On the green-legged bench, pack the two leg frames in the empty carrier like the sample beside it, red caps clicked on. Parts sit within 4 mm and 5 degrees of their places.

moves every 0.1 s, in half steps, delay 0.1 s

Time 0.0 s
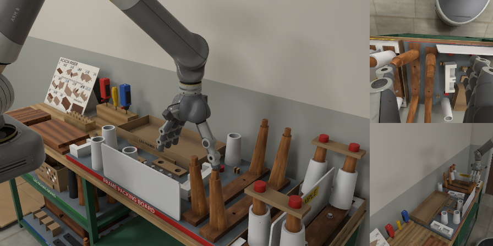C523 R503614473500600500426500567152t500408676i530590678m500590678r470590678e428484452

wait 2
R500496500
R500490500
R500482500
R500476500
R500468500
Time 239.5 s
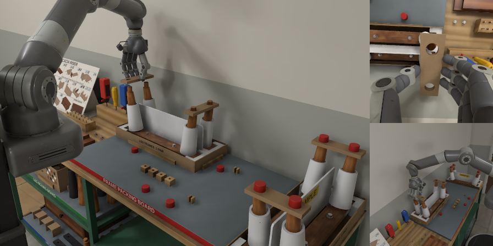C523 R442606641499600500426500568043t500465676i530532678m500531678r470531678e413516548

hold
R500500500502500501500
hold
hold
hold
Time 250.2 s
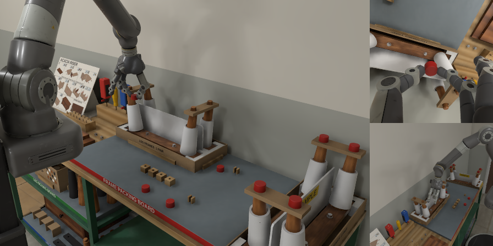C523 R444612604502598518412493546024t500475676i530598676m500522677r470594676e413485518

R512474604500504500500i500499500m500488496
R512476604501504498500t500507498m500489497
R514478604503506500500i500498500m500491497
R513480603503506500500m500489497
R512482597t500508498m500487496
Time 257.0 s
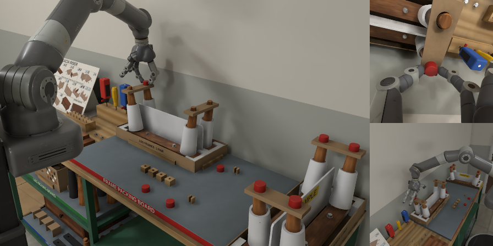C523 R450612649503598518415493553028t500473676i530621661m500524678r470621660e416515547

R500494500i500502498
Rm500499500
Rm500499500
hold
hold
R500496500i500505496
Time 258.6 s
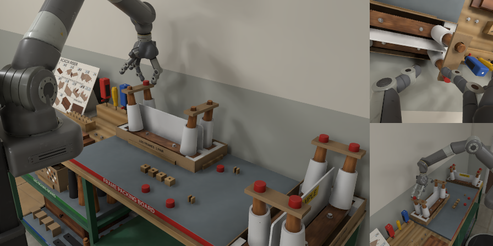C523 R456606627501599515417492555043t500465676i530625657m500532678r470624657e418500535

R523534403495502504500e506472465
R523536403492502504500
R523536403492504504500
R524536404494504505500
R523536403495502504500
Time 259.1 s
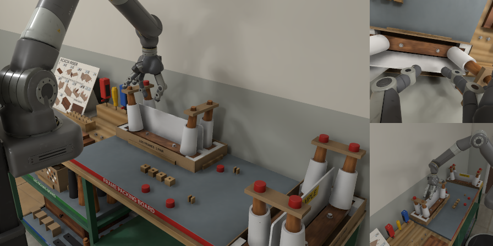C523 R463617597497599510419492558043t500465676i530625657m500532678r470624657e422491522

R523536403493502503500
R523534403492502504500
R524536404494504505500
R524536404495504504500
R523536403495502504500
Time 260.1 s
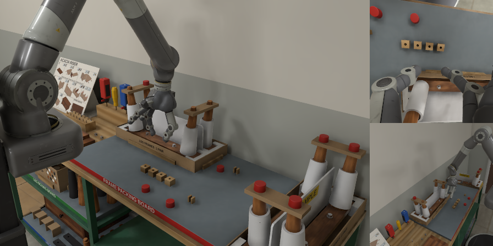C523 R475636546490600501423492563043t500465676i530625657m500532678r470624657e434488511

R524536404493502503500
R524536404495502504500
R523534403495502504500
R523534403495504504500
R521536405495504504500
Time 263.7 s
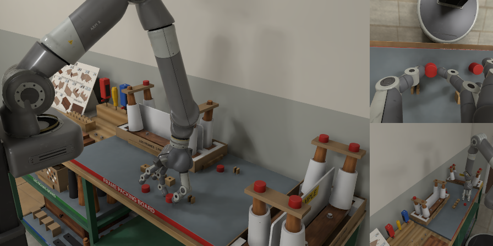C523 R487663495484598492427493568024t500474675i530609669m500522677r470610668e465504500

R512420548i500492505r500493504e442456515
R519428570i500492504r500493504
R523430585i500493504r500493504
R523430585i500494503r500494503
R521432584r500494503
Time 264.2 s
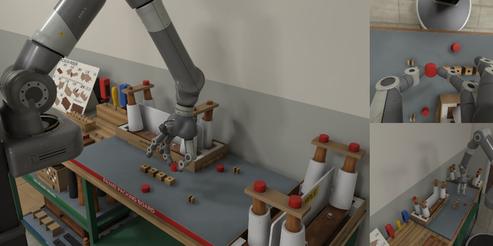C523 R491642512484598492427494568024t500474675i530598675m500522677r470599674e450493502

R521432584
R524432583500498500500
R524432583
R521432584
R521434584
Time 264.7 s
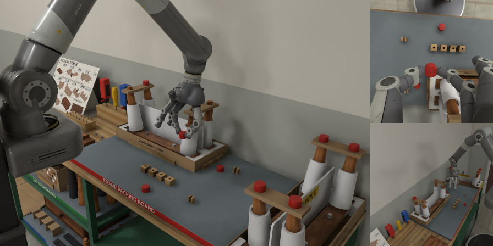C523 R498621537484598491426494567024t500474675i530595676m500522677r470594676e442490507

R522434582e494510525
R522434582e497514528
R522432582e503516527
R522438580
R519462570502500501500
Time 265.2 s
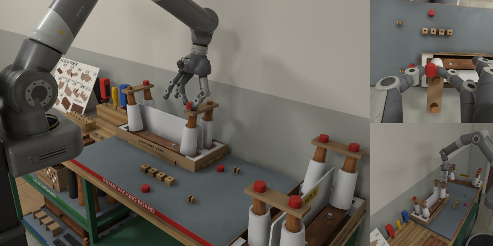C523 R504602560484598491426494567024t500474675i530595676m500522677r470594676e441493514

R513494554
R509522529
R504538508
R501528498
hold
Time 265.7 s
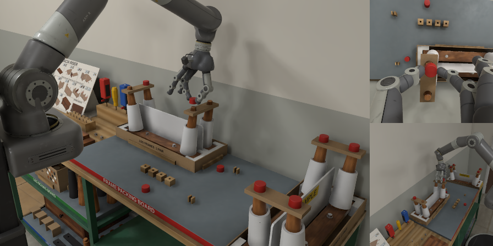C523 R506606567483598492426493567024t500474675i530595676m500522677r470594676e445499519

hold
R501508498
R502516497
R502516497
R501514498
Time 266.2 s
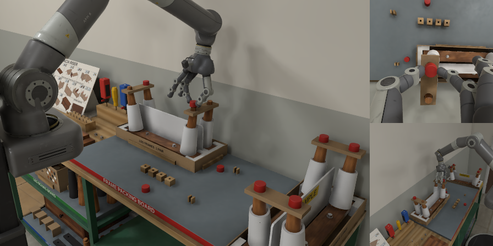C523 R506608567483598492426493567024t500474675i530595676m500522677r470594676e445499519

R500514500
R500514500
R500510500
hold
hold
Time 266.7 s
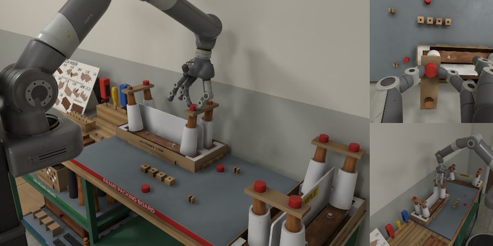C523 R506612567483598492426493567024t500474675i530595676m500522677r470594676e446501519

hold
Rt500504499m500494498
Rt500501500m500499500
Rt500499500m500501500
Rt500497500m500503500
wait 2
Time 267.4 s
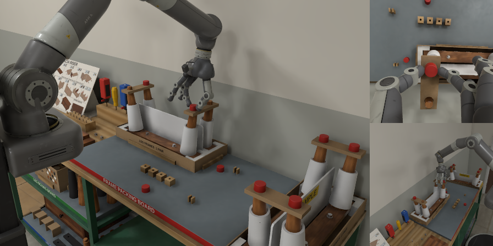C523 R506611567483598492426493567029t500472676i530595676m500524677r470594676e446500519

Ri500511494m500502500r500511494
Rt500499500i500517491m500502501r500520489
R498490499t500498500i500520488m500502501r500520488
R498474499i500516489m500502501r500514490
R490468507i500512491r500511492
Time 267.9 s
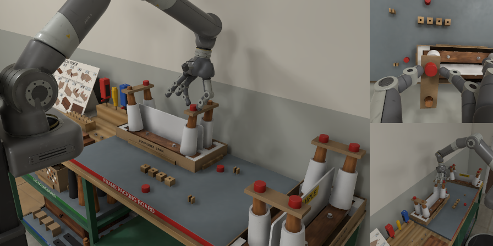C523 R506609567483598492426493567034t500470676i530616665m500527678r470615664e445499518

R476476520i500508493
R470490528i500505496r500506496
R474502526
R484512516r500501499
R494520505r500501499
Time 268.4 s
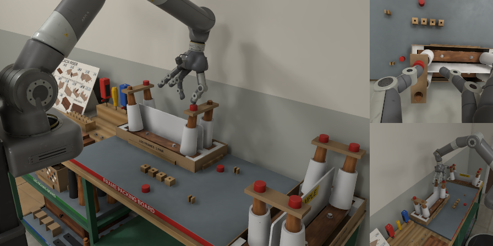C523 R500607572483598492426493567035t500469676i530624657m500528678r470623659e442498520

R501524498r500502498
R501532498t500499501
R501534498e505514511
Rt500496503r500503497
R495520504t500494504
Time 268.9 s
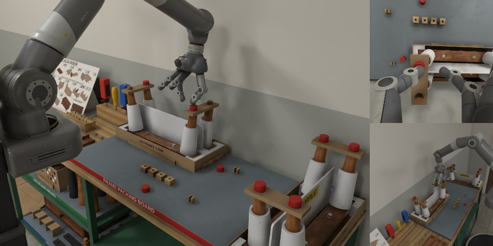C523 R501608571486599491426496568030t500474673i530624657m500528678r470622659e442499521

R494500505t500493504
R502490497t500493504
R521486478t500494503
R530494468t500497501
R527510473t500502499
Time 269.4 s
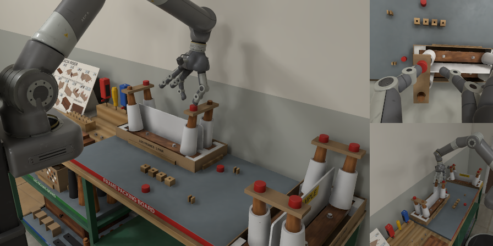C523 R504606568484598492426493567039t500466678i530624657m500528678r470622659e443498519

R517526487t500503498
R505534496
R501528498
hold
R500502500
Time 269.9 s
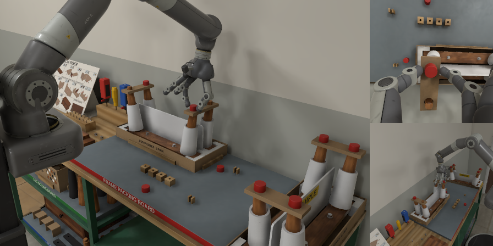C523 R506612566483598492426493567035t500469676i530624657m500528678r470622659e446501519

hold
hold
Rt500505500m500495500r500502498
hold
Rt500505500m500495500
Rt500501500m500499500
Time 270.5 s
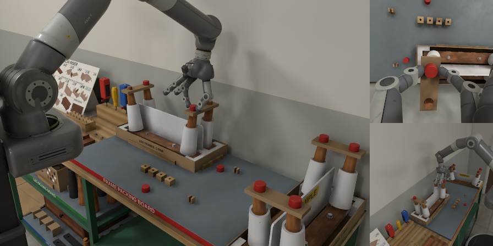C523 R506612566483598492426493567028t500473676i530624658m500524678r470621661e446501519

Ri500499501r500502498
hold
R500498500t500502500i500498501m500498500r500501499
R500496500
R500492500i500499501
R500490500i500499501m500498499
Ri500498502
hold
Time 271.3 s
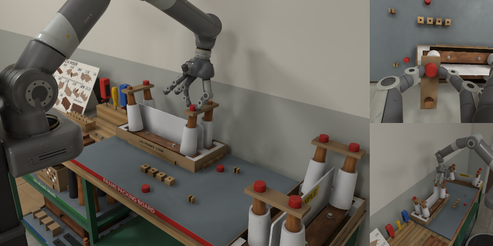C523 R506611566483598492426493567026t500473676i530621660m500523678r470619662e446500519

R500498500t500501499
hold
hold
Rm500499500r500501499
R500494500t500500501m500501500r500501500
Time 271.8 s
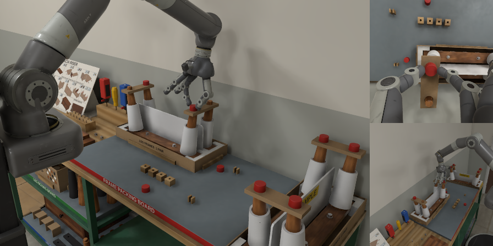C523 R506610566483598492426493567025t500474676i530621661m500522678r470619662e446500519

R498476499t500498500m500502500
R500458500t500496500m500504500
R503438500500504500500t500492500i500502498m500509500r500504497
R508428496499512502500i500503497r500504497
R521460488499534504500i500503497r500504497
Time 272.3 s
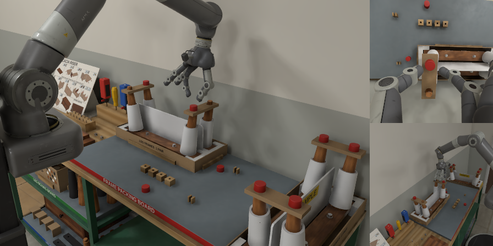C523 R507597566483598493429493570039t500468676i530622659m500530678r470622659e444496516

R536504481499556509500i500503498
R542532476499562509500r500501499e531526508
R540542479500558507500
R531542480500554507500
R531540480501554506500r500502498
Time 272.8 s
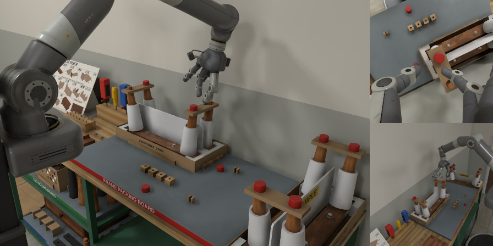C523 R516604561474597503476490597043t500466676i530625657m500532678r470623659e452503517

R533540482501552506500
R531538480501550506500
R530538482501550506500
R529536484499548504500r500503497
R527540483499546504500
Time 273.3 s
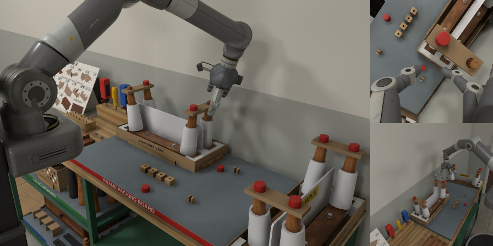C523 R524614557473595515521490597043t500466676i530625657m500532678r470623659e457507516

R527544483501546506500e515522506
R527558483501548506500e519528508
R529572484499548504500
R524582487500538503500
R514586490502524501500
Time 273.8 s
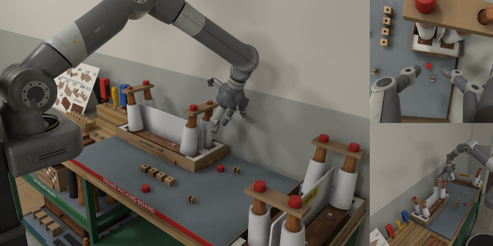C523 R532632553478594526564494577043t500466676i530625657m500532678r470622659e464517517

R506588495500512500500
R501586498
R500582500
R499576502501500498500e516546512
R498562499
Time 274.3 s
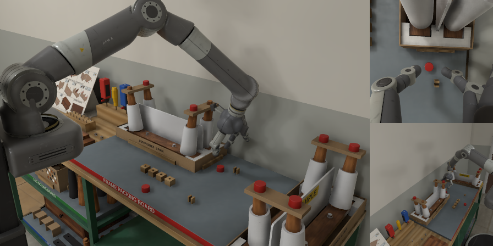C523 R533655552478594528568494573043t500466676i530625657m500532678r470622659e471530520

R498546499
R500522500
R500506500
hold
hold
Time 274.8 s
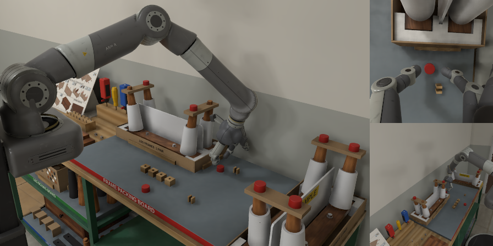C523 R533662552479594528568494573043t500466676i530625657m500532678r470622659e473534520

hold
R500512500
R498526499
R500532497
R501528498
R501524498
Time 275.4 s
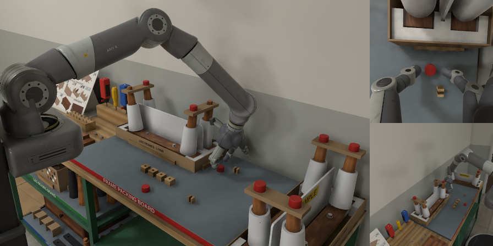C523 R533666552479594528568494573043t500466676i530625657m500532678r470622659e474537520

R500520500
hold
R500504500
hold
hold
Rt500508500m500492500r500502498
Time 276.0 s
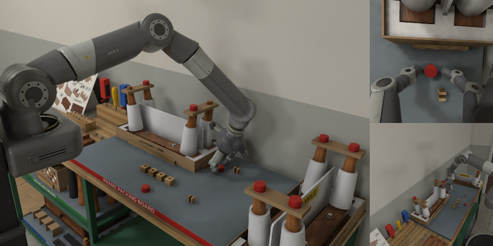C523 R533670552479594528568494573043t500466676i530625657m500532678r470622659e475540520

Rt500512500m500489500
Rt500502500m500499500
Rt500506499i500498502m500495499r500502498
Rt500509498i500495505m500490497r500498501
Rt500513496i500493506m500485495r500495504
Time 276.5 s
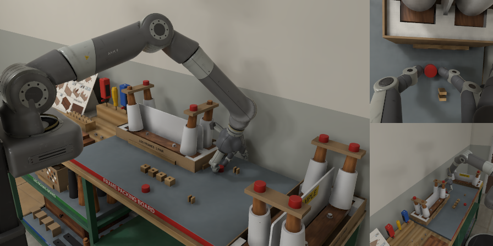C523 R533670551479594527568494573027t500471676i530623659m500522677r470619662e475540520

Rt500511497i500492507r500493505
Rt500511497i500492506m500489497r500495504
R502492501i500492506r500497502
R502472501i500494504r500499500
R500446500t500507498i500498501m500490497
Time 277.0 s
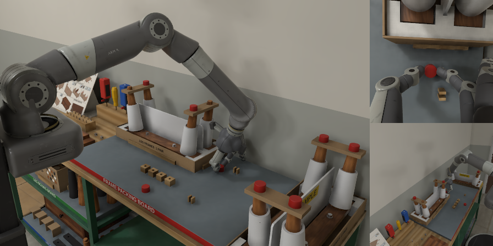C523 R533669552479594528568494573024t500474675i530609670m500521677r470608670e475539520

R498424499t500504499m500494498r500501499
R500410500t500503499i500504497r500505497e474444499
R500402500i500506496r500507495e471444499
R499400502t500505499m500493498r500506496
R500398500t500506498i500505497m500491497
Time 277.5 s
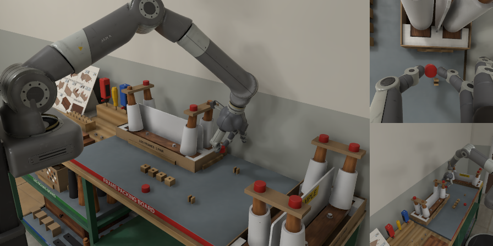C523 R533643552480594528568493573025t500474676i530605672m500522677r470606672e467522519

R501398498t500507498m500490496r500503498
R500398500t500508498i500502498m500488496
R494406505499508502500t500509497m500487495
R483416510499524502500r500502498
R474436516500540500500i500495503e441448507
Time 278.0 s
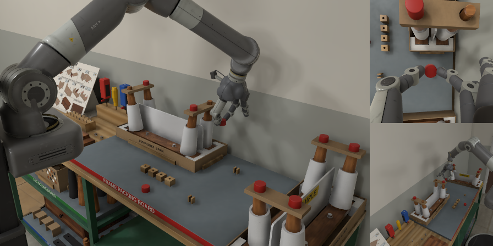C523 R532616553482594529574493567024t500474676i530607670m500521677r470605672e457507515

R465458524500554500500i500493504m500487496e430452516
R464476530499558502500e431460517
R471484531500552500500e441468517
R479486529500546500500i500497501e446476518
R482486532500544500500e449484520
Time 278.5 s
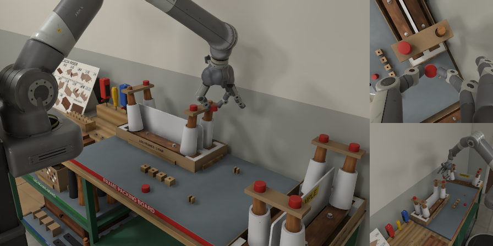C523 R524609559497594535596493527024t500474675i530601674m500521677r470602674e443497518

R485486538500544500500i500497501
R487486542500546500500i500496502
R491484547500548500500
R493484554500552500500
R499484560500552500500
